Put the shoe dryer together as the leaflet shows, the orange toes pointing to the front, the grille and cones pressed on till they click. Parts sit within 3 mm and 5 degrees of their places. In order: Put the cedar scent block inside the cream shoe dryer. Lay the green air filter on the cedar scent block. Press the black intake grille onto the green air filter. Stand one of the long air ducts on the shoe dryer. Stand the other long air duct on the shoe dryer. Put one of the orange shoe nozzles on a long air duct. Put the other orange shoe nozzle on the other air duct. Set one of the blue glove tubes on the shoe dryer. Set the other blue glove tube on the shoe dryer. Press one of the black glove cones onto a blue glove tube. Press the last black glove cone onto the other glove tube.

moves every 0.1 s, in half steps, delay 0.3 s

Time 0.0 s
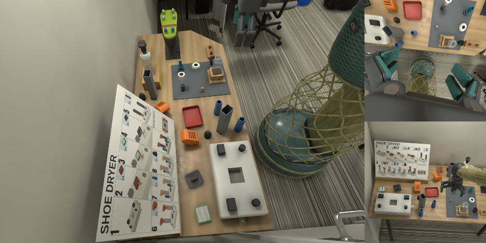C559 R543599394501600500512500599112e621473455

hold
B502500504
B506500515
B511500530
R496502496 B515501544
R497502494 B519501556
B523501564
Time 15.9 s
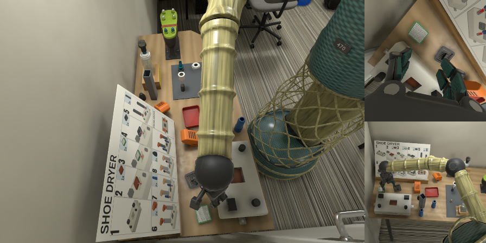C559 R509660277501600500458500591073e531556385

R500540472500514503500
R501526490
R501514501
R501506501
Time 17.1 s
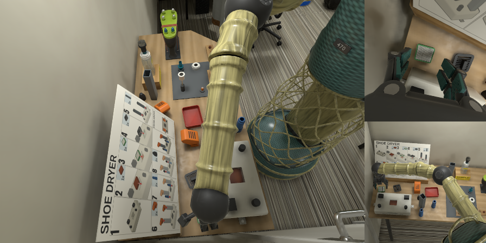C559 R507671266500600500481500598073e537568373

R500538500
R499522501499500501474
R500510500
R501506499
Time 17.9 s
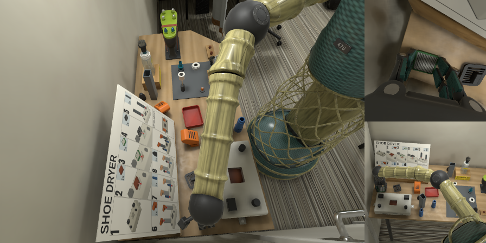C559 R506682265500600500479500598053e538577371

R500492500
R500476506
R496456524500502500500
R492444545500506500500e472444545
R495442565501510499500e466434565
R503448579501512499500e466426574
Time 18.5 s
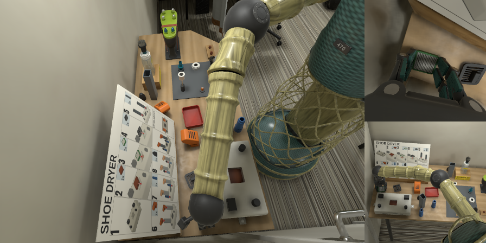C559 R506679266500600499479500598053e536571374

R517450585500514497500
R534454582500514497500
R554460570
R574466556503504497500e500434542
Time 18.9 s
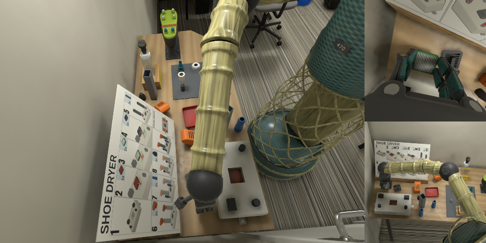C559 R506666283499600499488501599053e529555389

R586476535e507448524
R591486519e516458504
R578500507e516474490
R561510498e513488484
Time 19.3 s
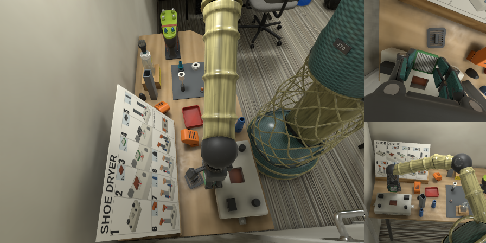C559 R521659295500600499493501600053e529539399

R534516494e506502486
R514516497e500510492
R503510500
hold
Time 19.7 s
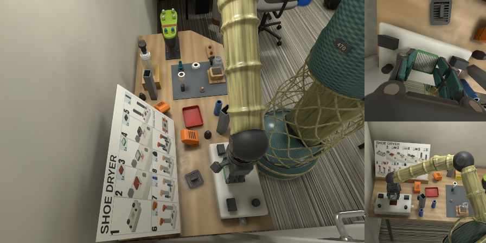C559 R534660296500600500493500600053e532536396

R500502500
hold
hold
hold
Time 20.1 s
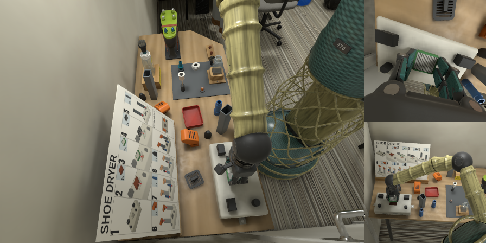C559 R534662296501600500493500600053e532537396

R510506501506500506500
R517512503510500510500
R518516498511500514500
R514516497511500514500
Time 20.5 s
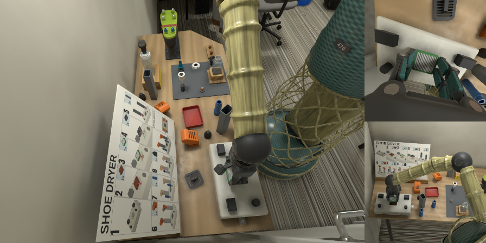C559 R535662296499600501493499600053e533536394

R508514500
R503514500
R503508497
R507504496499500499500
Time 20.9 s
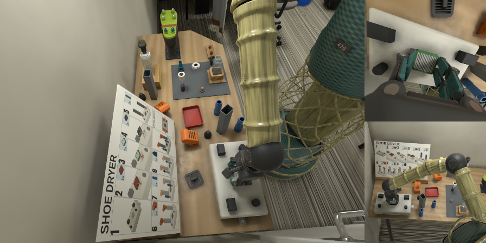C559 R538665296491599508493491599053e539534385

R504504499491500492500e476516527
R497508503484500482500
R496508504487500485500
R497506503
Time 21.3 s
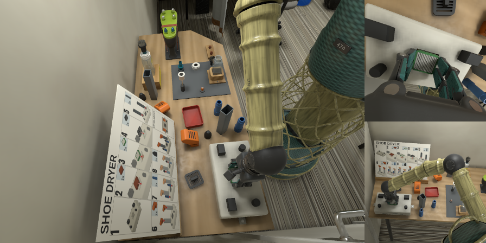C559 R538667296491599508493492599053e537536387

R501502499
hold
hold
R499500501499500499513
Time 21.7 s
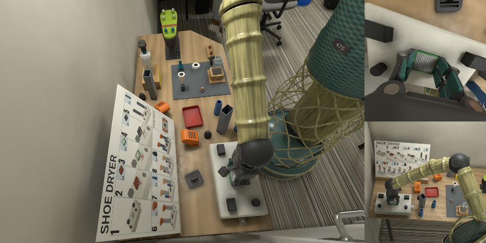C559 R538669296500600501492499600053e533539392

hold
hold
hold
R500498500
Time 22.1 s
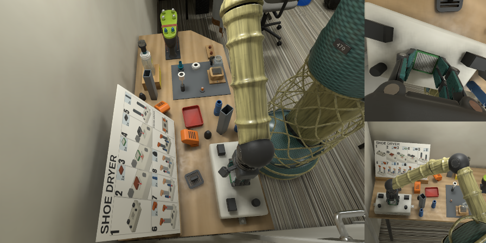C559 R538669296500600500493500600057e533539392

R500486500
R492474500500500500494
R466468500500494500500e490498518
R435470500500488500480e482510527
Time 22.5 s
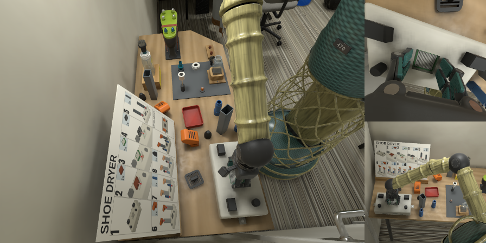C559 R538668296500600500493500600066e533539393

R409480500500480500500e475528528
R395490500500472500500e470542527
R393500501500470500500e472550523
R395506500499470501500e476550516
